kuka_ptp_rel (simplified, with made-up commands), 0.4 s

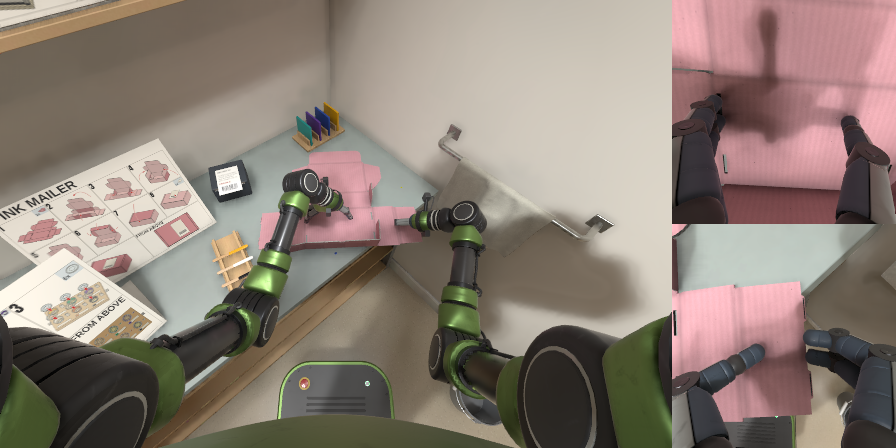R joints 17 8 90 51 -87 63, 602 -256 5, 49 8 -87, 5 -100 -7, 38, tips 0 -28 129, 12 27 130, -12 29 131. L joints -15 21 80 35 -80 103, 618 25 17, 19 2 -98, 3 -100 -2, 126, tips 0 75 146, 12 -74 147, -12 -74 146. Torso joints 629. Base. Head 0 58. Camera 99 0 800, 53 0 -85, 0 -100 0

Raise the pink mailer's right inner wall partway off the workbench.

R: PTP_REL {A1 -0.51, A2 -0.17, A3 0.24, A4 -0.10, A5 0.35, A6 0.37}
R: GRIP(35.3)
R: SET_middle({middle_x 0.0, middle_y -3.5, middle_z -0.8})
L: GRIP(116.2)
L: SET_thumb({thumb_x 0.0, thumb_y 1.8, thumb_z -0.3})
